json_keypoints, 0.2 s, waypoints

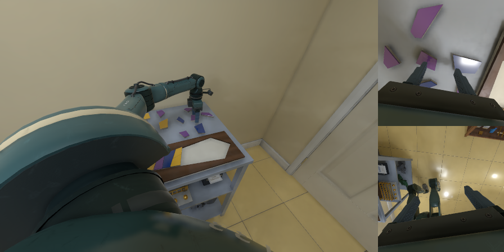R 320 -268 296, 0 0 -100, 0 -100 0, 110. L 502 536 46, 0 0 -100, -47 -88 0, 67. Base. Head 52 40. Camera 82 65 502, 48 60 -64, 78 -62 0
{"right": {"points": [319.4, -267.9, 415.6, 319.5, -202.6, 295.8, 319.5, -332.6, 295.4]}, "left": {"points": [501.6, 535.9, 166.0, 481.7, 497.7, 45.9, 522.1, 574.3, 46.1]}, "base": [0.0, 0.0, 0.000], "head": [0.900, 0.699]}

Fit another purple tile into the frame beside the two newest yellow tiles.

{"right": {"points": [319.7, -266.4, 416.0, 319.8, -201.2, 296.0, 319.8, -331.2, 295.9]}, "left": {"points": [501.6, 536.7, 164.9, 482.1, 498.6, 44.8, 521.9, 575.5, 45.1]}, "base": [6.6, 19.5, 0.002]}
